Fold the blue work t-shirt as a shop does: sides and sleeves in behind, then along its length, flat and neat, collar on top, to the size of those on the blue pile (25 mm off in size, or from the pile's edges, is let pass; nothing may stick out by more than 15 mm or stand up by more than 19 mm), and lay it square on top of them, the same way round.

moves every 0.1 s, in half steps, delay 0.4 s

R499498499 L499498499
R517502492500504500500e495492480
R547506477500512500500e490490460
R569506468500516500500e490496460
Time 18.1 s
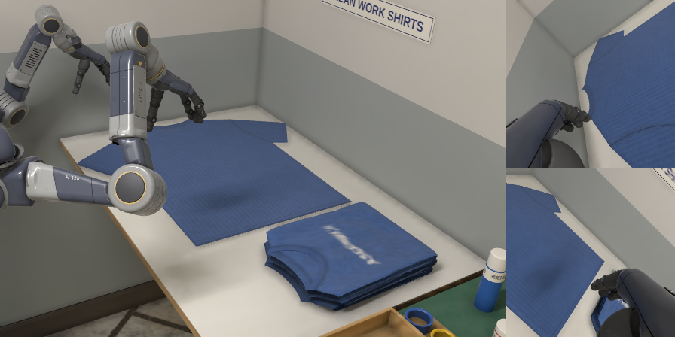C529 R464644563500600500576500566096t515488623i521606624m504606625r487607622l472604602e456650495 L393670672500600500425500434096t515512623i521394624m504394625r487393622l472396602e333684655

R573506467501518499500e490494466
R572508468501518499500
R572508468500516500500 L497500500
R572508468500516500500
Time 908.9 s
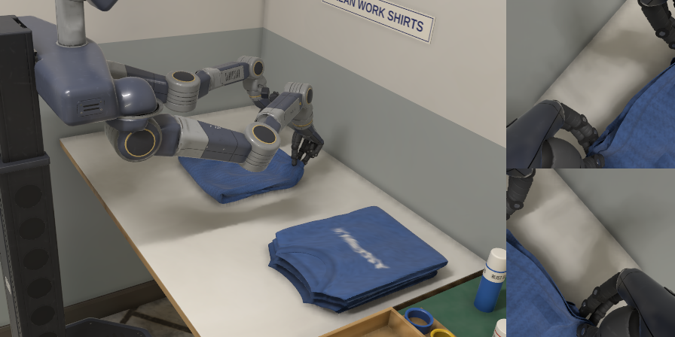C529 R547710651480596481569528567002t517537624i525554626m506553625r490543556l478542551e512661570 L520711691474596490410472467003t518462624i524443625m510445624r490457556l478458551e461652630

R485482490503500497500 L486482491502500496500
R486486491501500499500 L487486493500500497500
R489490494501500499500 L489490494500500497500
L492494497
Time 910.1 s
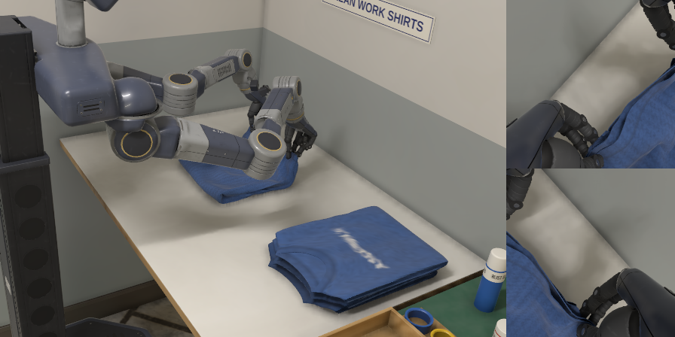C529 R542704648485598485570521568002t516537624i524554626m506553625r490543556l478542551e515661561 L515703688480598493408479466002t516462623i523442625m503446624r490457556l478458551e461650620

R499498499501500499500
hold
hold
hold
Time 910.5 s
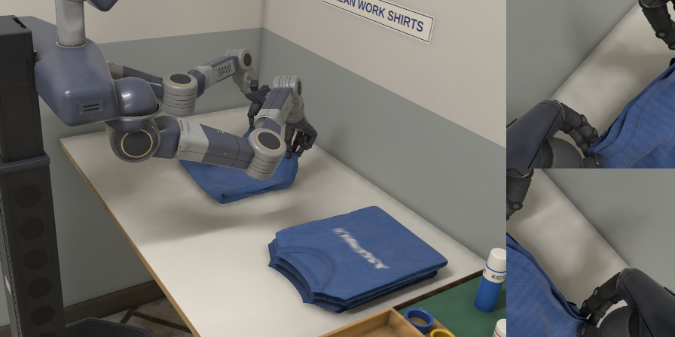C529 R542703648485598485570521568002t516537624i524554626m506553625r490543556l478542551e515661561 L515703688480598493408479466002t517462624i523442625m507446624r490457556l478458551e461650620

hold
R497498500 Le498520507
Le494548511
Le491564520
Le489560524
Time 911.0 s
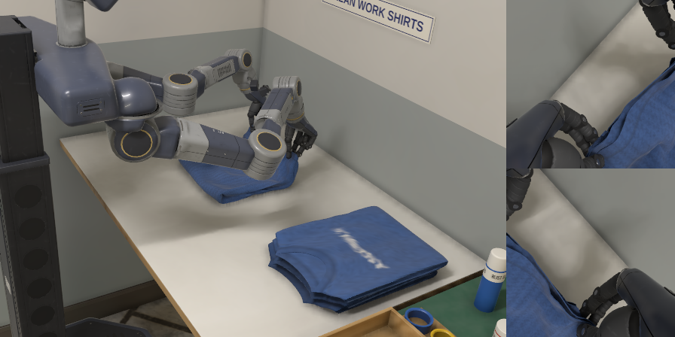C529 R542703648485598486570521568002t516537624i524554626m506553625r490543556l478542551e516661561 L515703688480598493408479466002t517462624i523442625m507446624r490457556l478458551e461650620

Le488556528
Le485554531
Le483552535
L499498501e482546539
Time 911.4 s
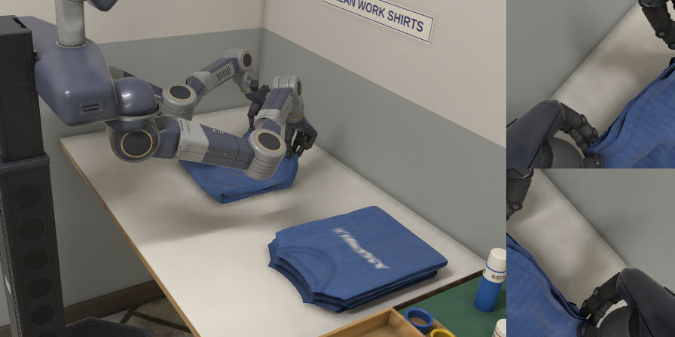C529 R542703648485598486570521568002t516537624i524554626m506553625r490543556l478542551e516661561 L515703688480598493408479466002t517462624i523442625m507446624r490457556l478458551e460659621

Le480542540
Le480536540
L497500500499500499500e479534542
Le479530545
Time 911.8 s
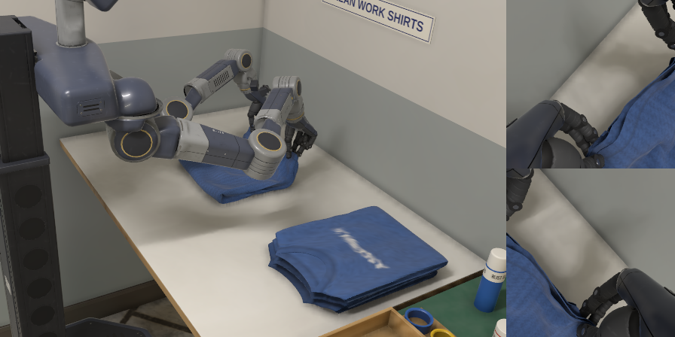C529 R542703648485598486570521568002t516537624i524554626m506553625r490543556l478542551e516661561 L515703688480598493408479466002t517462624i523442625m507446624r490457556l478458551e456671627

Le477528546
Le477522546
L499498499e477518546
Le477514549
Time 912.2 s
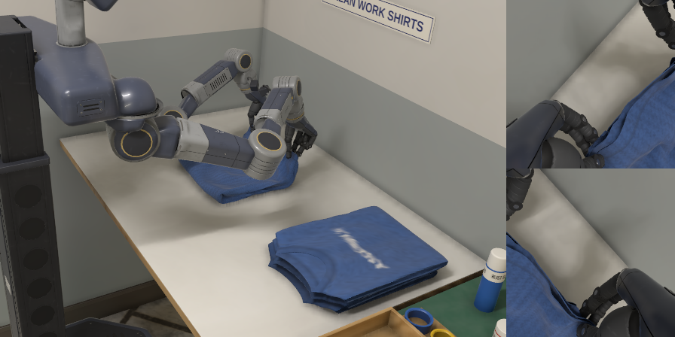C529 R542703648485598486570521568002t516537624i524554626m506553625r490543556l478542551e515661561 L515704688480598493408479466002t517462624i523442625m507446624r490457556l478458551e452680635

Le477510549
L497498500e477506549
Le477504549
Le477500549
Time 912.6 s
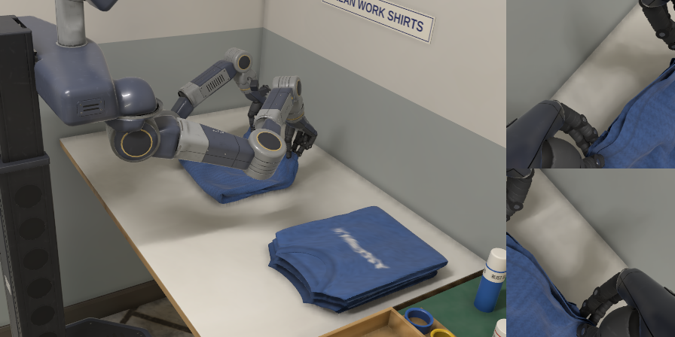C529 R542703648485598486570521568002t516537624i524554626m506553625r490543556l478542551e515661561 L515703688480598493408479466002t517462624i523442625m507446624r490457556l478458551e447685645

Le476496547
Le476492547
Le477488549
Le479484547
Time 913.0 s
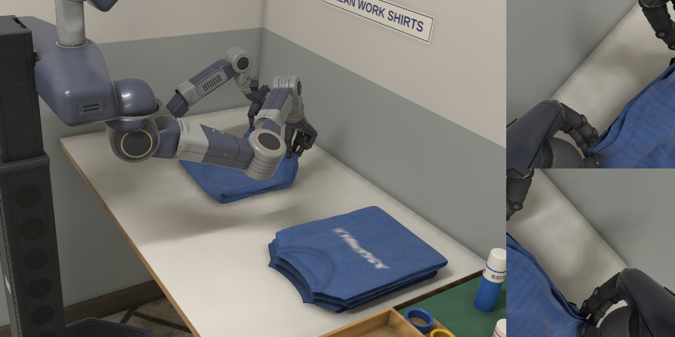C529 R542703648485598486570521568002t516537624i524554626m506553625r490543556l478542551e515661561 L515703688480598493408479466002t517462624i523442625m507446624r490457556l478458551e441687655

Le479480547
Le479478545
R494494497 L494494497e483482535
R490488493 L489488494500500497500e490492518
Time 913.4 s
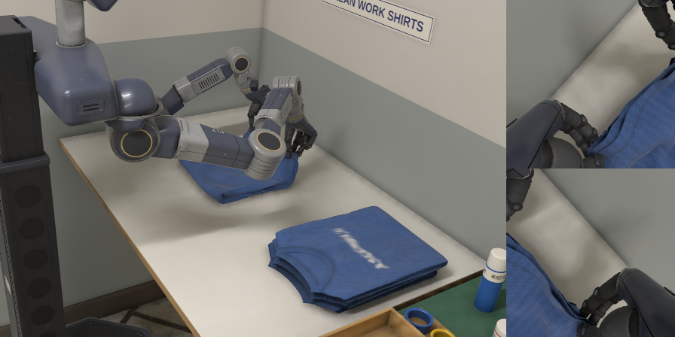C529 R542703648485598486570521568002t516537624i524554626m506553625r490543556l478542551e515661561 L515703688480598493408479466002t517462624i523442625m507446624r490457556l478458551e436686666

R488482490501500499500 L486482491
R485478490 L483478488
R483476488501500499500 L483476488
R483476488 L483476488500500497500
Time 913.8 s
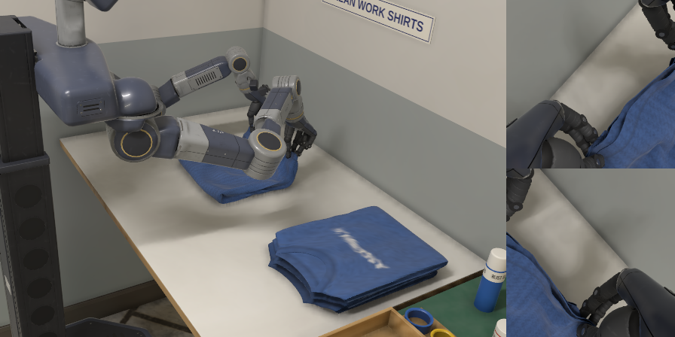C529 R541703648485598486570521568002t516537624i524554626m506553625r490543556l478542551e516661561 L514703688480598493408479466002t517462624i523442625m507446624r490457556l478458551e431682675

R482474487501500499500 L481474488
R479472487 L479474487501500499500
R478472485500500497500 L478472485501500499500
R478470485502500496500 L476470484500500497500
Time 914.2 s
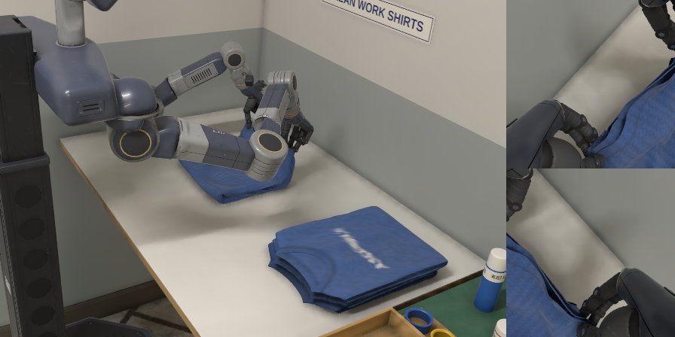C529 R538698646486598487570519568002t516537624i524554626m506553625r490543556l478542551e516660558 L511698686482598493408480466002t517462624i523442625m507446624r490457556l478458551e430682676

R476470484 L475468485500500497500
R475470485501500499500e505488487 L475468485500500497500
R474468484501500499500e505486487 L476468484500500497500
R475466482501500499500e503490489 L475466482501500499500
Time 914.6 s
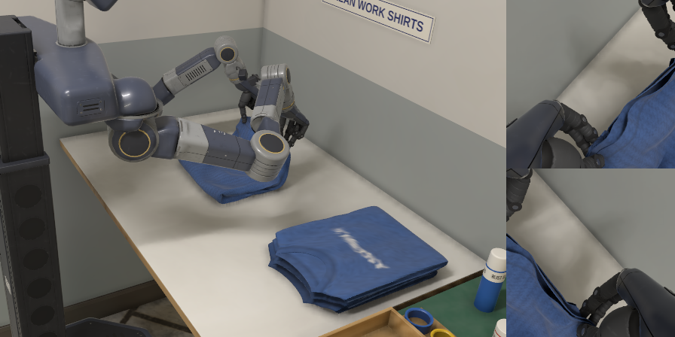C529 R534693643488599488571517569002t516537624i524554626m506553626r490543556l478542551e517659555 L507693683484598494408483466002t517462624i523442625m507446624r490457556l478458551e429683676

R472466482501500499500e503490489 L472466482503500497500
R472466482503500497500e503488489 L471466481
R471464481 L471466481500500497500e497488511
R471464481501500499500 L471464481500500497500e495486515
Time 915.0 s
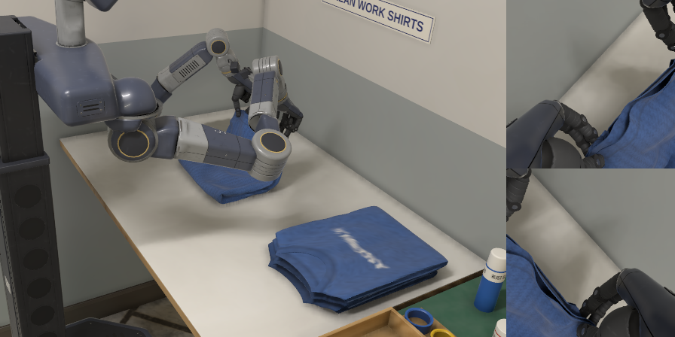C529 R529686640490599489571515569001t516537624i524554626m506553626r490543556l478542551e518657552 L502686680486599494407485466002t517462624i523442625m507446624r490457556l478458551e428684677

R471466481501500499500 L469464482500500497500e495484515
R470464479501500499500 L470464479500500497500e494480520
R470464479503500497500 L470464479500500497500e491474525
R470466479 L468464481500500497500e489472527
